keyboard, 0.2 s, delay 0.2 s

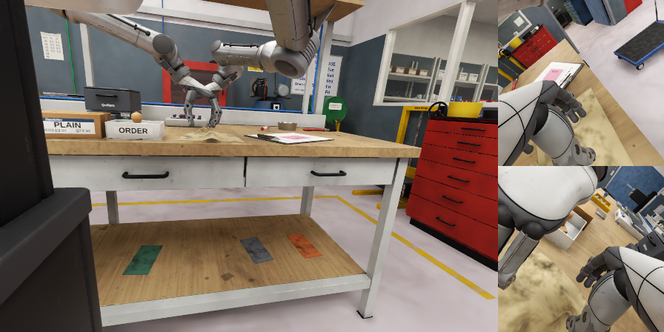R -178 62 902, -2 100 0, -98 -1 -22, 56, tips 13 15 134, 25 87 135, 6 88 135, -11 88 131. L -151 61 776, 1 100 0, -97 1 -23, 52, tips 13 -18 134, 25 -86 136, 6 -86 136, -11 -85 131. Camera 967, 1 25 97, 100 -6 0

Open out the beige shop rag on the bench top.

R> d2 r3 w1 L> d2 r2 z6
